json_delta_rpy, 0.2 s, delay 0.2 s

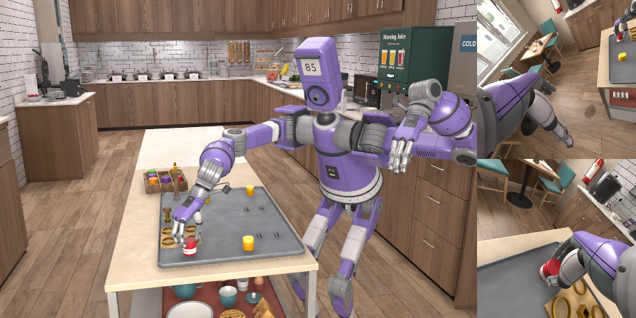R 759 -107 51, 0 -1 -100, 99 -12 0, 36, tips 15 20 125, 24 71 126, 6 72 125, -10 40 66. L 388 392 300, 0 0 -100, -100 0 0, 96, tips 15 12 123, 21 -106 124, 4 -106 125, -13 -107 122. Base. Camera 1536 770 632, -73 -63 -27, -65 76 -2

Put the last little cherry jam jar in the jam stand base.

{"right": {"position": {"x": -2.7, "y": -7.6, "z": 22.7}, "rotation": {"roll": 0.0, "pitch": 0.0, "yaw": -0.2}, "grip": 0.20, "thumb": {"thumb_x": 1.3, "thumb_y": 14.2, "thumb_z": -3.3}, "index": {"index_x": -0.7, "index_y": -6.5, "index_z": -1.4}, "middle": {"middle_x": -0.2, "middle_y": -6.6, "middle_z": -2.2}, "ring": {"ring_x": 0.0, "ring_y": 0.1, "ring_z": -2.6}}}
